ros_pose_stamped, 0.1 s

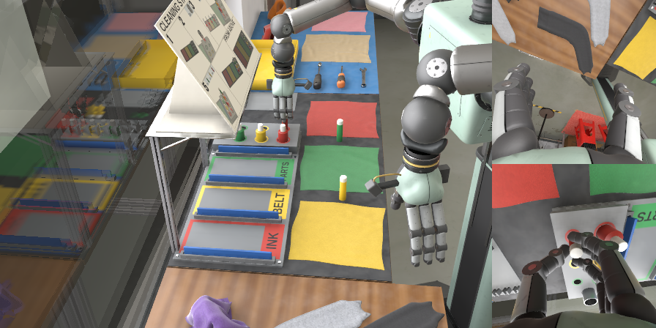R 418 -515 92, 2 9 -100, 32 94 9, 15, tips 0 -15 145, 23 1 145, 0 18 148, -23 2 145. L 380 411 376, 0 0 -100, 0 -100 0, 126, tips 0 76 145, 23 -74 147, 0 -74 147, -23 -74 147. Base. Camera 765 1136 1097, -10 -81 -58, -98 17 -7
right_pose: {position: {x: 0.4182, y: -0.5148, z: 0.0924}, orientation: {x: 0.164, y: 0.985, z: 0.046, w: 0.004}}
right_gripper: {position: 0.0148}
right_thumb: {thumb_x: 0.0000, thumb_y: -0.0145, thumb_z: 0.1448}
right_index: {index_x: 0.0230, index_y: 0.0013, index_z: 0.1446}
right_middle: {middle_x: 0.0000, middle_y: 0.0180, middle_z: 0.1477}
right_ring: {ring_x: -0.0230, ring_y: 0.0022, ring_z: 0.1446}
left_pose: {position: {x: 0.3798, y: 0.4106, z: 0.3759}, orientation: {x: 1.000, y: 0.000, z: -0.001, w: 0.000}}
left_gripper: {position: 0.1261}
left_thumb: {thumb_x: 0.0000, thumb_y: 0.0757, thumb_z: 0.1449}
left_index: {index_x: 0.0230, index_y: -0.0741, index_z: 0.1465}
left_middle: {middle_x: 0.0000, middle_y: -0.0741, middle_z: 0.1465}
left_ring: {ring_x: -0.0230, ring_y: -0.0741, ring_z: 0.1465}
base: {forward: 0.0000, left: 0.0000, turn_left: 0.000}

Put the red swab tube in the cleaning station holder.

right_pose: {position: {x: 0.4181, y: -0.5151, z: 0.0874}, orientation: {x: 0.164, y: 0.985, z: 0.046, w: 0.004}}
right_gripper: {position: 0.0003}
right_thumb: {thumb_x: 0.0000, thumb_y: -0.0068, thumb_z: 0.1421}
right_index: {index_x: 0.0230, index_y: 0.0012, index_z: 0.1446}
right_middle: {middle_x: 0.0000, middle_y: 0.0036, middle_z: 0.1423}
right_ring: {ring_x: -0.0230, ring_y: 0.0012, ring_z: 0.1446}
